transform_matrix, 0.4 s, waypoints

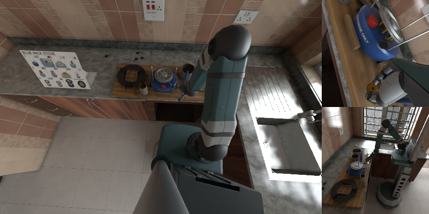R 468 93 56, 4 -25 -97, 84 54 -10, 9, tips 16 31 124, 15 67 125, 7 44 67. Base. Head 12 67. Camera -3 185 831, 38 8 -92, 20 -98 0
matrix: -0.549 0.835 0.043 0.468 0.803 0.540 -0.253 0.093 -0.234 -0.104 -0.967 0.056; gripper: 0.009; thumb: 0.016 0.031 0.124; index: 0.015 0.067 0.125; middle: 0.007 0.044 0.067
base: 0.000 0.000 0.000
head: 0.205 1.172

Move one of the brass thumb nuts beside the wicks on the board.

matrix: -0.550 0.834 0.042 0.467 0.802 0.542 -0.253 0.092 -0.234 -0.105 -0.967 0.052; gripper: 0.000; thumb: 0.016 0.035 0.123; index: 0.015 0.062 0.124
